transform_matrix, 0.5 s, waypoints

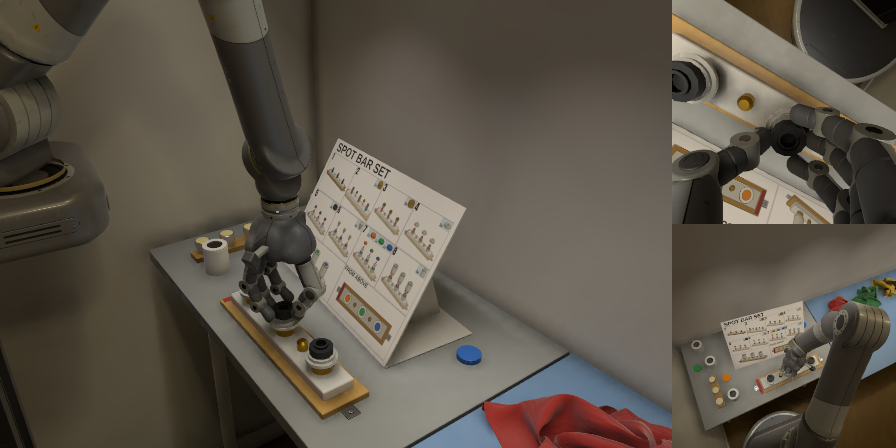R 406 -139 90, 0 1 -100, -53 85 1, 33, tips 0 -24 175, 30 14 174, 0 32 178, -30 15 174. Camera 76 -922 664, 43 78 -45, 87 -49 -2
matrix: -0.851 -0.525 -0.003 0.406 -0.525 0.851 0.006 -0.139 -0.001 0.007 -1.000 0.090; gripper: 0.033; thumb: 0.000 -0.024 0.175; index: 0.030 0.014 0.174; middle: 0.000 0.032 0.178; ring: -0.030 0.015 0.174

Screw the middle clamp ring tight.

matrix: -0.836 0.549 0.001 0.402 0.549 0.836 0.003 -0.138 0.000 0.003 -1.000 0.089; gripper: 0.018; thumb: 0.000 -0.015 0.172; index: 0.030 0.019 0.176; middle: 0.000 0.019 0.175; ring: -0.030 0.020 0.176
